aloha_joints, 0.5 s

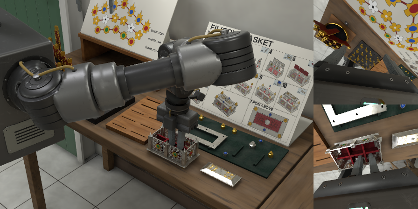R joints 108 37 -118 125 -68 2 -19, 434 -258 56, 0 0 -100, 23 -97 0, 19. L joints 143 26 -143 95 -62 44 -173, 536 318 287, 0 0 -100, 64 -77 0, 110. Torso joints 620. Base. Camera -223 -975 788, 54 66 -52, 78 -63 1
[2.499, 0.462, -2.499, 1.666, -1.089, 0.760, -3.014, 1.00, 1.877, 0.654, -2.056, 2.184, -1.194, 0.030, -0.329, 0.17, 0.620, 0.000, 0.000, 0.000]

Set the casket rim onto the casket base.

[2.498, 0.461, -2.499, 1.665, -1.089, 0.760, -3.015, 1.00, 1.948, 0.655, -2.007, 2.150, -1.236, 0.141, -0.184, 0.82, 0.620, 0.000, 0.000, 0.000]
